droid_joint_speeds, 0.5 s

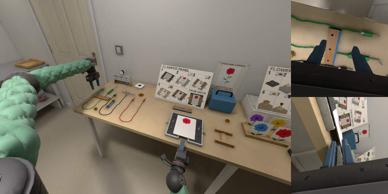R joints -9 5 -36 120 116 37 -33, 617 30 25, 100 6 -1, 1 0 100, 12. L joints 81 65 -90 55 92 -80 -98, 812 851 101, 0 0 -100, 100 4 0, 58. Torso joints 708. Base. Head 25 35. Camera 139 45 664, 74 34 -58, 42 -91 0

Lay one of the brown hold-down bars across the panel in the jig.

[0.00, 0.00, 0.00, 0.00, 0.00, 0.00, 0.00, 0.89, -0.10, 0.02, 0.01, 0.08, 0.00, 0.09, 0.08, 0.47, -0.001, 0.000, 0.000, 0.000, 0.00, 0.00]
